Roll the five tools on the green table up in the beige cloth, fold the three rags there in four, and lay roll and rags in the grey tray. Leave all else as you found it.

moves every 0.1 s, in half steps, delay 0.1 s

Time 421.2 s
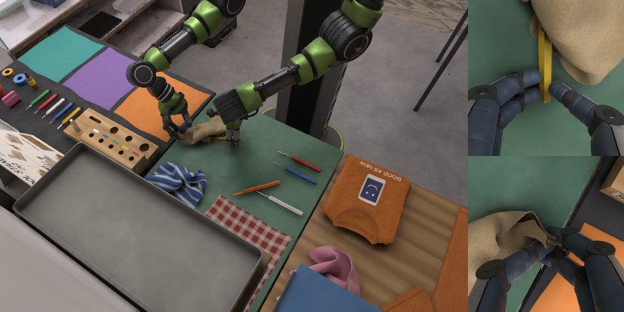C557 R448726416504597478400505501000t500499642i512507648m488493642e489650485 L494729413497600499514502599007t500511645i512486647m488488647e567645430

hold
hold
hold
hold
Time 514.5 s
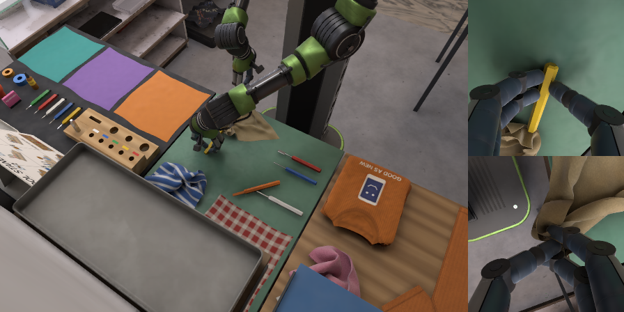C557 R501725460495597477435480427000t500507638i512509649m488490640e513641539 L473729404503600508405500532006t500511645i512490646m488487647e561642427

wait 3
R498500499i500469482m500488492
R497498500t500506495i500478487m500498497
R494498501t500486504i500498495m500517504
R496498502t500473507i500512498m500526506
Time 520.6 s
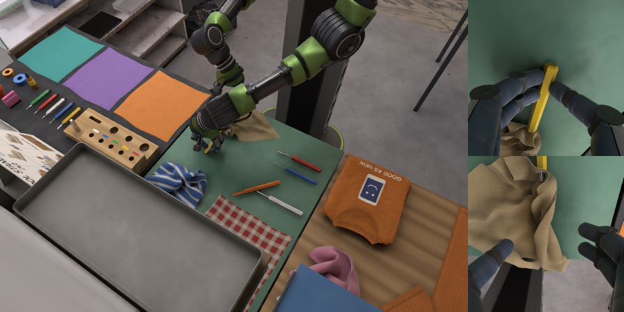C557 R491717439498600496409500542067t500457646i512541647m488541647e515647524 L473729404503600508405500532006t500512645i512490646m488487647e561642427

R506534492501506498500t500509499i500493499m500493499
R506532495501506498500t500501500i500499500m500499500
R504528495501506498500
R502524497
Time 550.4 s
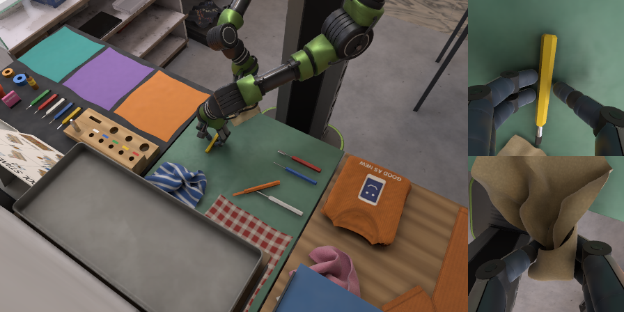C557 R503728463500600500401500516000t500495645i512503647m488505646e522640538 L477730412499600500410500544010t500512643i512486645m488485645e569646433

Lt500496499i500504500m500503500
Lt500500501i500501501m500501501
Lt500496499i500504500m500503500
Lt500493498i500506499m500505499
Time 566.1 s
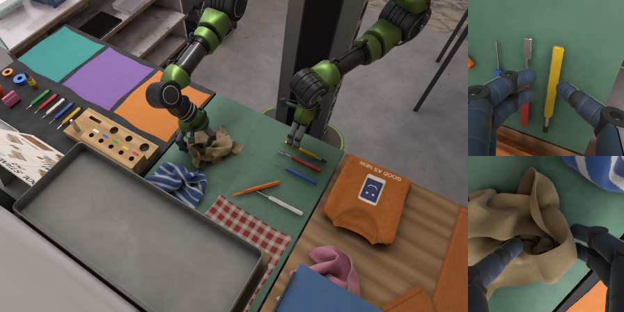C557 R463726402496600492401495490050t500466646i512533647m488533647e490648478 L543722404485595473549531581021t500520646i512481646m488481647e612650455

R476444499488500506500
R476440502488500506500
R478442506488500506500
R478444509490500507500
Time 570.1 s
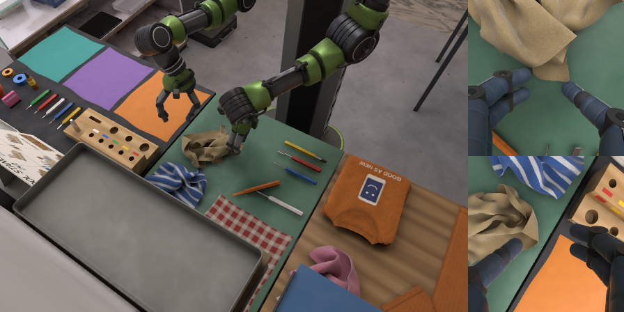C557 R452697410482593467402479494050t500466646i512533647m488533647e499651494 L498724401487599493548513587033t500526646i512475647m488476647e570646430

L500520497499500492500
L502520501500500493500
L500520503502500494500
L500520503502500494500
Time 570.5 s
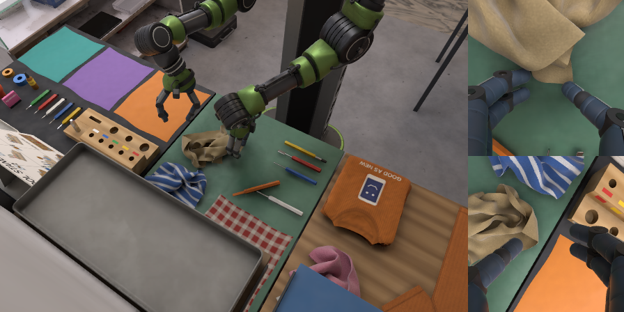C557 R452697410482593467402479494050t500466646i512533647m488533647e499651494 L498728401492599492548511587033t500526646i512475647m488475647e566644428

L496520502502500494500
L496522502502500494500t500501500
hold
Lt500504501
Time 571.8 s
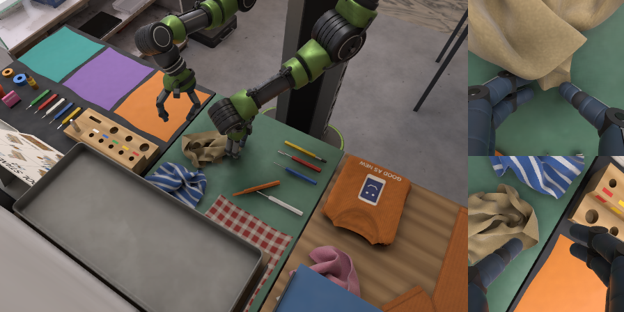C557 R452697410482593467403479494050t500466646i512533647m488533647e498651494 L497729401497600496549505587024t500522644i512480647m488480647e561641425

Li500506500m500506500
Li500506500m500506500
Lt500504502i500506500m500506500
Lt500504502i500506500m500506500
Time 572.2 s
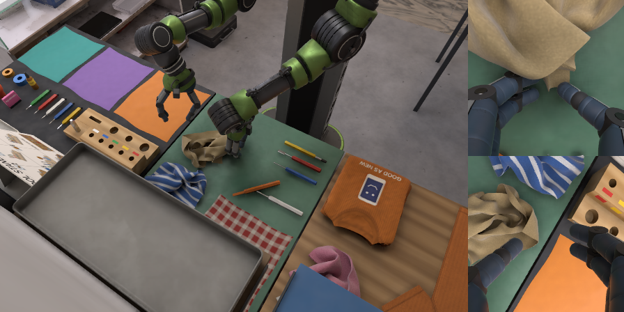C557 R452697410482593467402479494050t500466646i512533647m488533647e498651494 L497730401497600495549506587017t500521644i512487647m488487647e561641425

Li500506500m500506500
Li500506500m500506500
Li500506500m500506500
Li500506500m500506500
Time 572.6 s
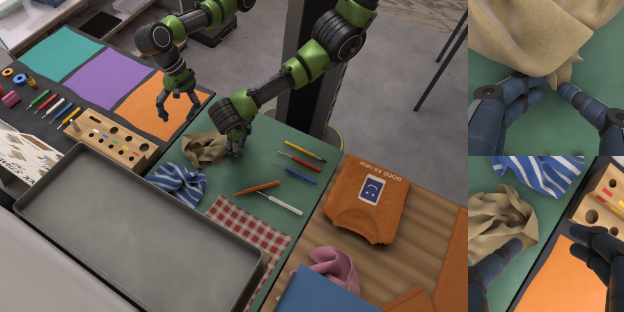C557 R452697410482593467402479494050t500466646i512533647m488533647e498651494 L497730401497600495549506587012t500522644i512493647m488493647e561641425

Li500506499m500506499
Lt500498500i500505498m500504498
Lt500491498i500508496m500508496
Lt500487496i500510494m500510494
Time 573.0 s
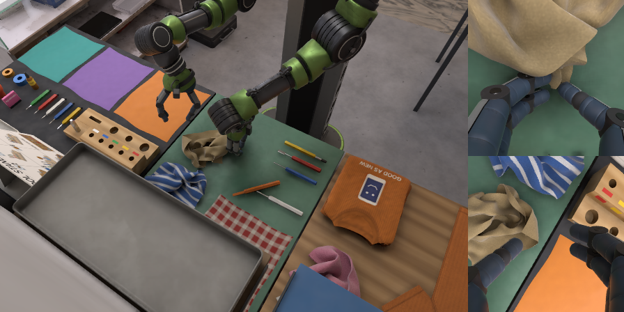C557 R452697410482593467402479494050t500466646i512533647m488533647e498651494 L497730401497600495549506587005t500521643i512498646m488499646e561642425

Lt500489497
Li500507497m500505498
hold
Lt500495499
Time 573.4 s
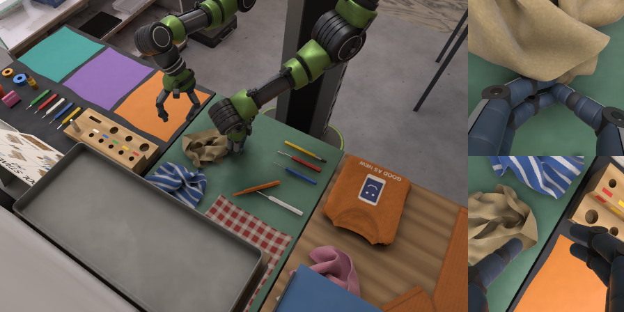C557 R452697410482593467402479494050t500466646i512533647m488533647e498651494 L497730401496600494549507587000t500514641i512501644m488505643e561642426

L506512502
Lt500494499
hold
Li500507497
L505512504i500508497m500504498
hold
L506512505
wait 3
L512506504499500502500
L518498503496500505500
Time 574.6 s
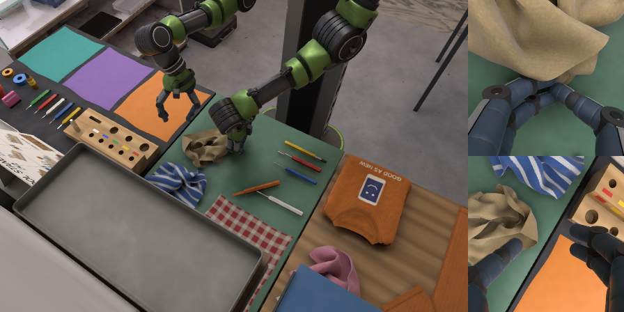C557 R452697410482593467402479494050t500466646i512533647m488533647e499651494 L497730401496600494549507587000t500513642i512501644m488505643e562642426

L526492502494500508500
L530484503494500511500t500494498
L532480504494500511500t500493498i500509496m500505498
L534478505494500511500
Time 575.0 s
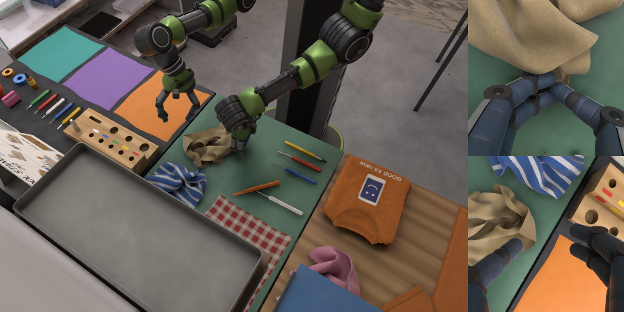C557 R452697410482593467402479494050t500466646i512533647m488533647e499651494 L500729402492599492548511587000t500513642i512502645m488505643e571646430

L535478507493502510500
L540480507490502510500t500492497i500509496
L544480508490502510500m500505497
L550482510490500510500
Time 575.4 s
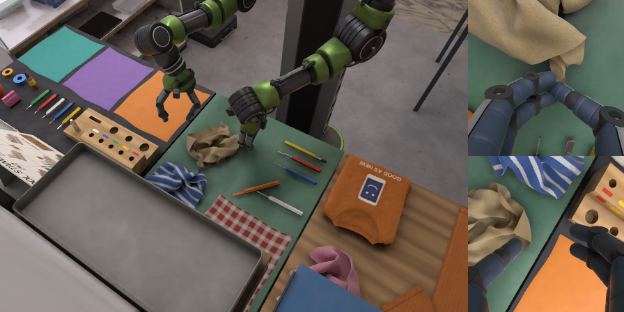C557 R452697410482593467402479494050t500466646i512533647m488533647e499651494 L506725403485598487548518586000t500514643i512502645m488506644e582650436

L556482512490500510500
L556482515490500510500
L542488511
hold
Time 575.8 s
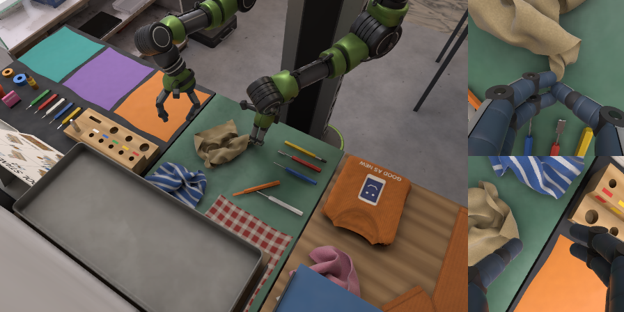C557 R452697410482593467402479494050t500466646i512533647m488533647e499651494 L515722404480596481547526584000t500514643i512502645m488506643e594651442

R502500501 L506498502
hold
hold
hold
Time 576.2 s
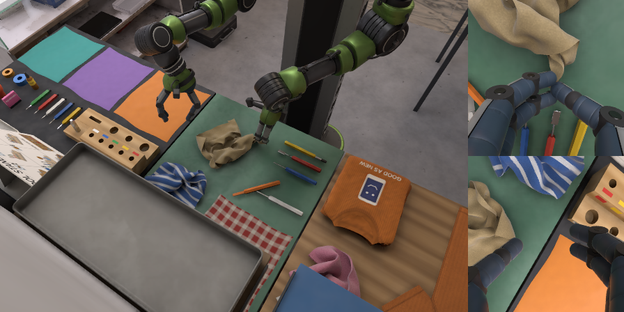C557 R452697410482593467402479494050t500466646i512533647m488533647e499651494 L516721405479596481547527584000t500514643i512502645m488506643e595651443

hold
hold
R519510512502490501500t500505500i500496500m500496500 L507498498500500503500
R535522524504480501500i500490500m500490500 L511496496502502504500
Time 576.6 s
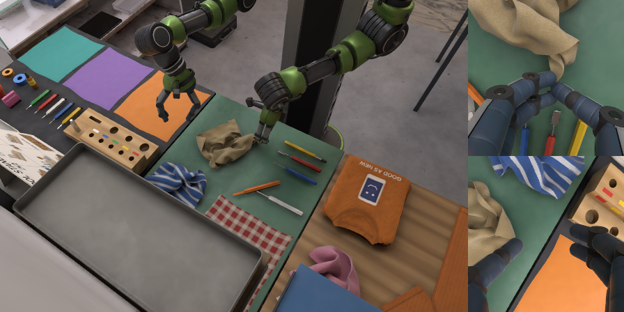C557 R452697410482593467403479494050t500466646i512533647m488533647e499651494 L517721405479596481547527584000t500514643i512502645m488506643e595651443

R550532533504472501500t500506500i500495500m500494500 L515496494504502505500
R553532535504470501500t500506500i500495500m500495500 L515494494504502505500
R552532534504470501500t500502500i500499500m500499500 L515494494502502507500
R552530534506470499500t500510497i500492498m500492498 L515494494502502507500
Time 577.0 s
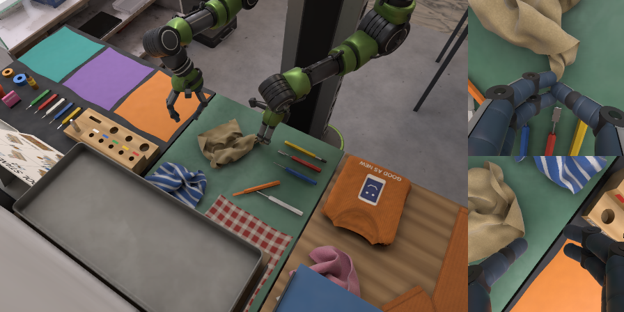C557 R460702415486594467405478478036t500473646i512526647m488526647e503651499 L519721404476596483547527584000t500514643i512502645m488506643e597651444

R550530533506470499500t500502500i500497500m500497500 L515496494502502507500
R552530534506472499500t500510497i500493498m500494498 L513496492504502505500
R553530533504474501500t500498501i500501501m500501501 L512496494504502505500
R553528533504476501500 L512494494502502507500
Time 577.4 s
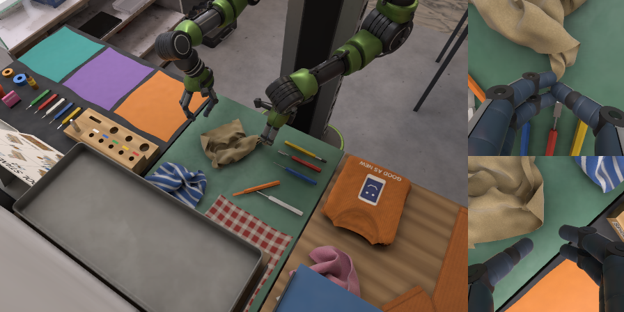C557 R469708421492595468410480461024t500480644i512521646m488521645e506651504 L521720402472595485547527584000t500514643i512502645m488506643e599651445

R553526533504478501500 L512494497504502508500
R551526531504478501500 L514494495504502508500
R551526531504478501500 L511494496504502508500
R553526530504478498500 L511496496502502507500
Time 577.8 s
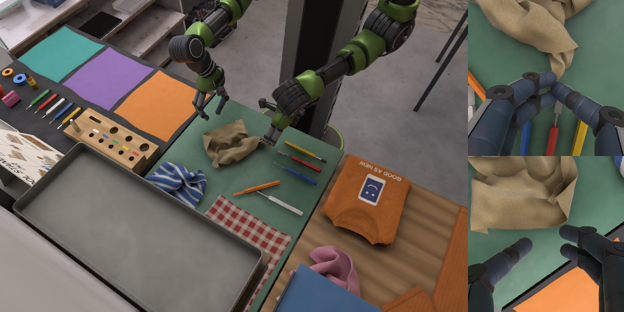C557 R478713426496595470417480448029t500476645i512523647m488523647e508651509 L523719401468594488547527584000t500514643i512502645m488506643e600651446

R553526530504478498500 L511496496502502507500
R551524529503480500500 L510496497504502505500
R536516522503486500500 L507496498504502505500
hold
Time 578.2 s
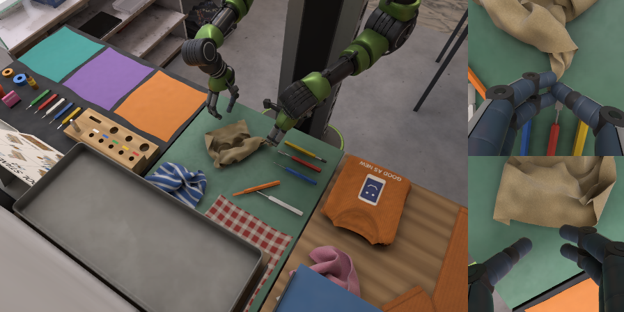C557 R487717431500596472424482438029t500476645i512523647m488523647e509650514 L524718401464593490547527584000t500514643i512502645m488506643e601651447

hold
R502500501
hold
hold
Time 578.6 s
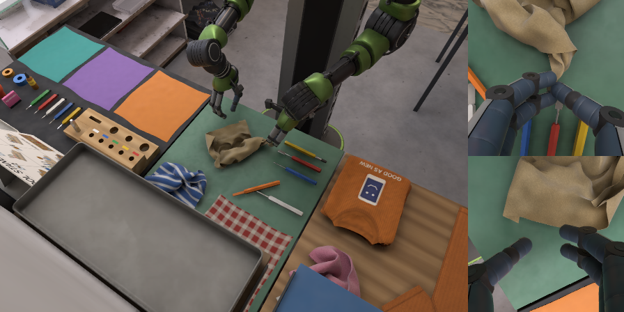C557 R488718432501596473425482436029t500476645i512523647m488523647e509650514 L524718400463592491547527584000t500514643i512502645m488506643e601651447

hold
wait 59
R518508493505508504500
R534518485510518507500
R545524481514526511500
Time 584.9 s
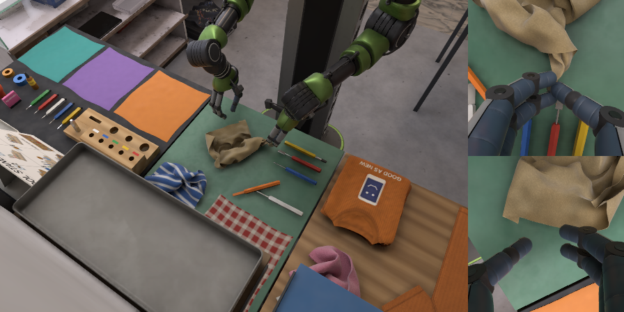C557 R488718431500596473424482437029t500476645i512523647m488523647e509650514 L524718400463592491547527584000t500514643i512502645m488506643e601651447

R543524483514528511500
R536524485516528509500
R528522489514528508500
R519522492513520502500
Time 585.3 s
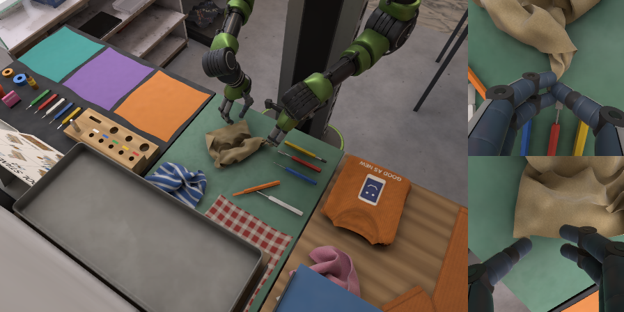C557 R496723428489598484415482450029t500476645i512523647m488523647e504651511 L524718400463592491547527584000t500514643i512502645m488506643e601651447

R511520496511512496500
R505520496509506492500
R503520500509504492500
R503520500509504492500
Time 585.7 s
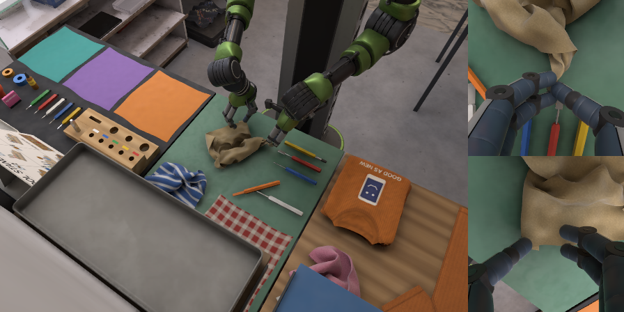C557 R498727427490599492411487455029t500476645i512523647m488523647e503651506 L524718400463592491547527584000t500514643i512502645m488506643e601651447

R503518500509504492500
hold
hold
R500506503
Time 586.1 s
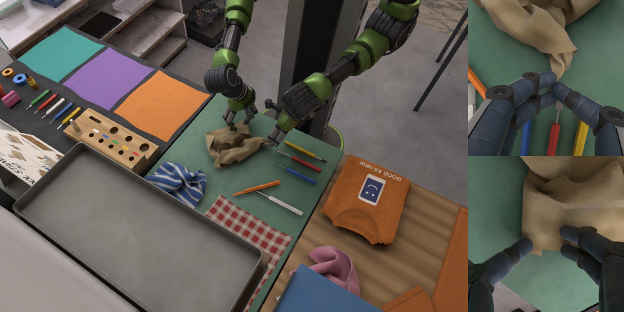C557 R498729427494600497410493457028t500477645i512523647m488523647e503651503 L524718400463592491547527584000t500514643i512502645m488506643e601651447

Rt500498501
hold
Rt500497501
hold
Rt500501501i500496500m500496500
Rt500503501i500495500m500495500
Ri500495500m500495500
Rt500503501i500495500m500495500
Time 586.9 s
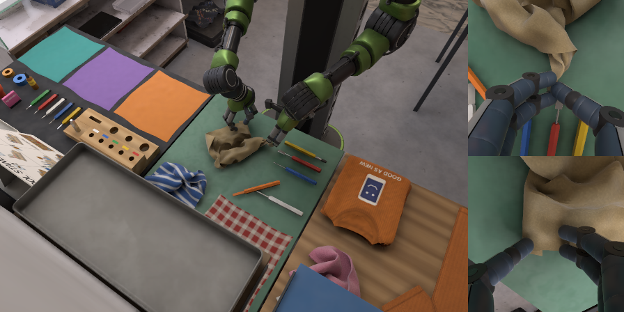C557 R498729427494600497410494457023t500480645i512519647m488519647e503651503 L524718400463592491547527584000t500514643i512502645m488506643e601651447

Rt500504501i500495500m500495500
Ri500495500m500495500
Rt500504501i500495500m500495500
Rt500504500i500495500m500495500
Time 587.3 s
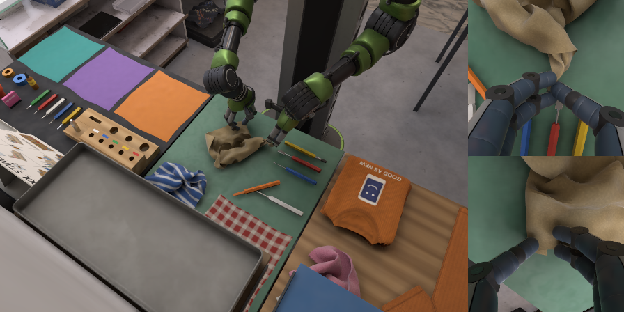C557 R498729427494600497410494457013t500484645i512515647m488515647e503651503 L524718400463592491547527584000t500514643i512502645m488506643e601651447

Rt500504500i500495500m500495500
Rt500504501i500494500m500495500
Rt500503501i500494500m500495500
Rt500503501i500494500m500495500
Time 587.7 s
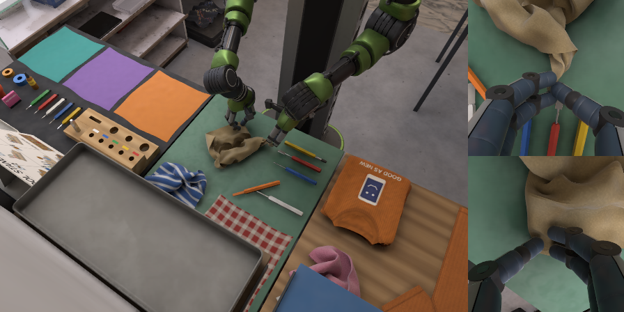C557 R498729427494600497410493457001t500490645i512509647m488509647e503651503 L524718400463592491547527584000t500514643i512502645m488506643e601651447

Rt500504501i500494500m500494500
Rt500505500i500494499m500494499
Rt500501500i500497499m500496499
Rt500506497i500493497m500494497
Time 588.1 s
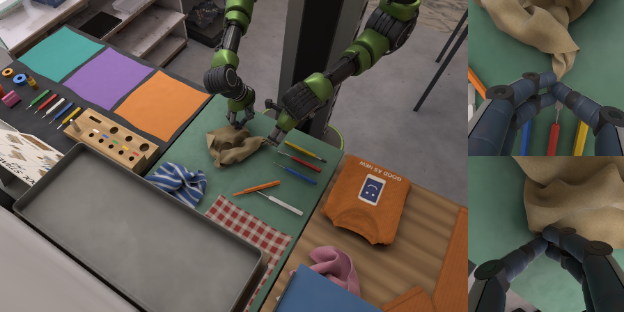C557 R498729427494600497410493457000t500494646i512504648m488504647e503651503 L524718400463592491547527584000t500514643i512502645m488506643e601651447

Rt500511494i500489495m500490495
Rt500515492i500486493m500487494
hold
hold
hold
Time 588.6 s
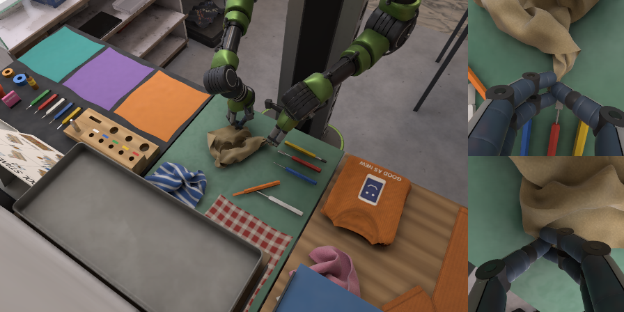C557 R498730427494600497410493457000t500496644i512502646m488501646e503651503 L524718400463592491547527584000t500514643i512502645m488506643e601651447

hold
hold
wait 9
R498496506496496499500 L502498501498500499500
R494488508490492500500 L500496500497498498500
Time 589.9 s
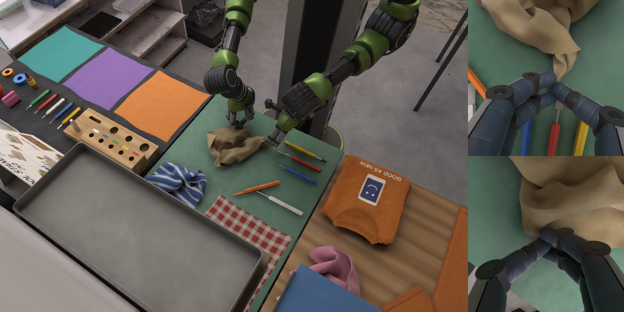C557 R498729427494600496410493457000t500496644i512501646m488501646e503651503 L524718400463592491547527584000t500514643i512502645m488506643e601651447

R490480510486490499500 L498494499495498496500
R486476509484488501500i500489495 L497492500495498496500
R483474510484488501500m500490495 L497490500494498498500
R480472510483488502500 L496488502494498498500
